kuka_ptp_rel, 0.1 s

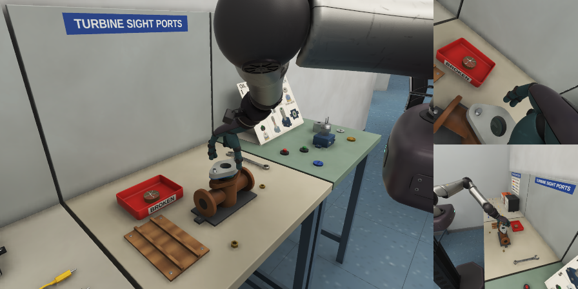R joints -51 84 -65 114 -44 -52 99, 540 -5 154, 0 0 -100, 100 -7 0, 84, tips 15 -3 125, 23 96 126, 7 96 125, -10 40 66, -22 39 59. Torso joints 919. Base. Camera 121 543 505, 58 -71 -40, -78 -63 -1

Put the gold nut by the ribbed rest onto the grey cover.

PTP_REL {A1 -0.02, A2 -0.12, A3 -0.03, A4 -0.01, A5 -0.14, A6 0.06, A7 0.06}
GRIP(84.0)
